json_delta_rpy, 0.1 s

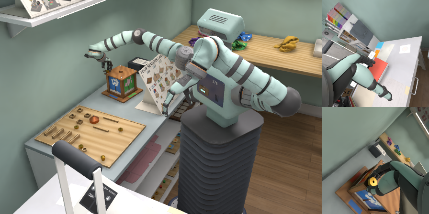R 281 -741 172, 0 0 -100, -91 -42 0, 22, tips 11 21 105, 21 55 105, 6 56 105. L 469 259 512, 0 0 -100, -100 0 0, 81, tips 13 10 103, 18 -89 104, 3 -90 105. Base. Camera 952 886 1036, -46 -69 -55, -83 55 0

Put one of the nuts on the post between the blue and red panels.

{"right": {"grip": 0.44}}
